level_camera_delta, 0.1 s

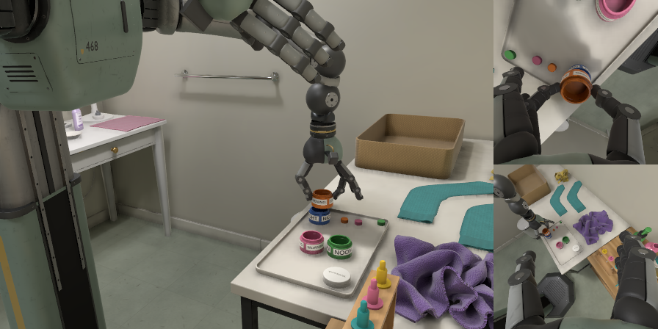R 47 29 535, 62 66 42, 48 10 -87, 126, tips 0 -75 145, 23 74 147, 0 74 147, -23 74 147. L 170 394 908, 2 100 -1, -100 2 -2, 44, tips 0 32 144, 23 -83 143, 0 -30 146, -23 -83 143. Camera 473, -1 33 95, 100 4 0

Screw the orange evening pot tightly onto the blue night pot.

R500500500500500500500 L496505506500480501486t500475492i500503502m500538484r500503502
